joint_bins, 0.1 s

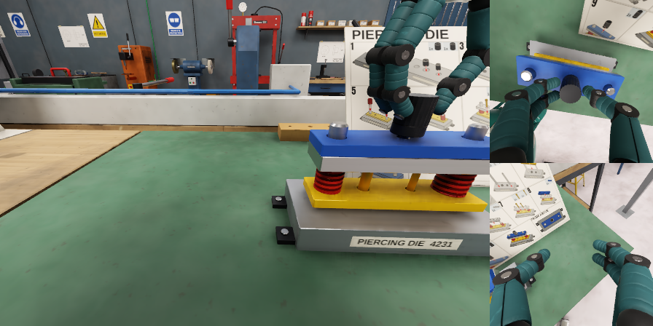R joints 125 71 -109 118 -120 51 -8, 574 -174 1073, 72 9 -69, 12 -99 0, 65, tips 0 -42 145, 12 40 147, -12 40 147. L joints 104 52 -76 99 -79 90 32, 461 99 1017, 0 1 -100, 79 -62 0, 33, tips 0 26 145, 12 -25 147, -12 -25 147. Torso joints 469. Base. Head 46 26. Camera 172 66 1051, 63 65 -44, 72 -70 0

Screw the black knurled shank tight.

128 128 128 128 128 128 128 133 128 128 128 128 128 128 128 128 128 129 128 126 128 129 127 168 69 128 128 128 128 128 128 128 128 128 128 128 128 128 128 128
